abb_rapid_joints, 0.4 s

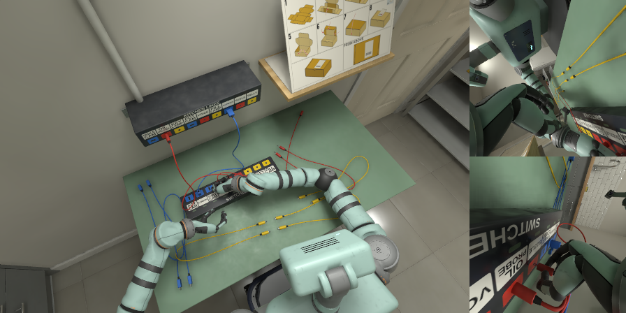R joints 89 30 -56 94 -152 59 133, 632 104 877, 80 9 -60, -13 99 -2, 1, tips 14 28 89, 15 47 92, 5 37 53. L joints 76 96 -48 119 -36 60 25, 480 161 969, 56 -66 -50, 77 64 0, 23, tips 12 -21 105, 18 -57 105, 3 -57 105. Torso joints 106. Base. Camera 250 174 1806, 43 -18 -88, -44 -90 -3
T_ROB_R: MoveAbsJ [89.2,30.5,-56.1,94.4,-151.6,58.6,132.6], vmax, fine, tool0;
T_ROB_R: g_MoveTo 1.1;
T_ROB_R: Set_thumb [14.3,28.4,89.4];
T_ROB_R: Set_index [15.5,47.0,91.7];
T_ROB_R: Set_middle [5.5,37.4,53.3];
T_ROB_L: MoveAbsJ [76.0,95.8,-47.8,118.7,-36.4,60.1,24.6], vmax, fine, tool0;
T_ROB_L: g_MoveTo 23.1;
T_ROB_L: Set_thumb [12.5,-21.3,104.9];
T_ROB_L: Set_index [18.1,-56.9,105.5];
T_ROB_L: Set_middle [3.2,-57.2,105.4];
Set_torso [106.3];
Set_base [0.0,0.0,0.0];

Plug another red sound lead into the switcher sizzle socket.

T_ROB_R: MoveAbsJ [88.0,30.2,-56.3,94.1,-152.2,57.8,132.5], vmax, fine, tool0;
T_ROB_R: g_MoveTo 0.0;
T_ROB_R: Set_thumb [19.5,51.9,74.9];
T_ROB_R: Set_index [21.5,24.5,71.2];
T_ROB_R: Set_middle [5.4,37.4,53.5];
T_ROB_L: MoveAbsJ [76.1,95.6,-47.8,118.5,-36.5,60.2,24.7], vmax, fine, tool0;
T_ROB_L: g_MoveTo 22.9;
T_ROB_L: Set_thumb [12.6,-21.4,104.9];
T_ROB_L: Set_middle [3.4,-57.6,104.7];
Set_base [0.0,0.1,0.0];
